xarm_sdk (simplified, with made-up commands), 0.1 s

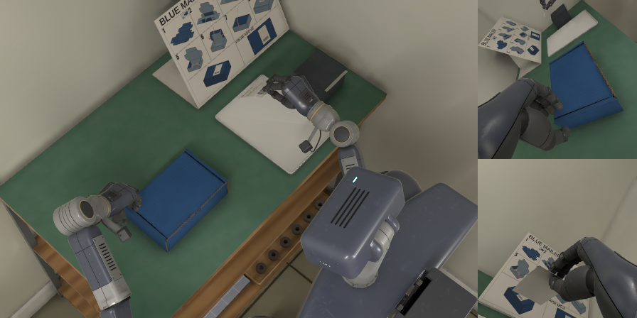R 543 -380 183, 86 0 -50, 50 0 86, 0, tips 15 41 123, 24 51 125, 6 52 125, -10 42 56, -22 42 51. L 576 111 130, 1 -9 -100, -18 98 -9, 29, tips 15 -25 124, 21 -69 126, 4 -70 125, -12 -70 122, -27 -72 109. Base. Camera -93 506 1604, 33 -40 -85, -75 -66 2
right.set_servo_cartesian([542.9, -380.2, 182.6, 120.3, -0.3, 89.9])
right.set_gripper_position(0)
right.move_thumb(15.1, 40.8, 123.2)
right.move_index(23.7, 51.5, 125.2)
right.move_middle(5.8, 51.8, 124.7)
right.move_ring(-10.0, 42.2, 56.3)
right.move_little(-21.7, 41.7, 51.3)
left.set_servo_cartesian([576.4, 110.7, 130.2, -175.0, -0.2, -169.8])
left.set_gripper_position(261)
left.move_thumb(15.3, -24.9, 124.3)
left.move_index(20.8, -69.1, 125.6)
left.move_middle(3.8, -69.6, 125.3)
left.move_ring(-12.2, -70.4, 122.0)
left.move_little(-27.1, -72.2, 109.4)
base.move(0.0, 0.0, 0.0)

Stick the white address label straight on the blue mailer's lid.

right.set_servo_cartesian([555.2, -328.0, 181.0, 120.2, -0.3, 90.0])
right.move_thumb(16.3, 50.7, 119.6)
right.move_index(22.1, 45.5, 122.8)
right.move_middle(5.7, 46.1, 121.9)
right.move_ring(-10.4, 41.7, 56.8)
right.move_little(-21.1, 40.8, 52.0)
left.set_servo_cartesian([576.4, 110.8, 130.2, -175.0, -0.2, -169.8])
left.set_gripper_position(263)
left.move_thumb(15.4, -24.6, 124.3)
left.move_index(20.9, -69.1, 125.6)
left.move_middle(3.8, -69.3, 125.8)
left.move_ring(-12.2, -70.3, 122.0)
left.move_little(-27.2, -72.4, 109.4)
base.move(0.0, 0.1, 0.0)
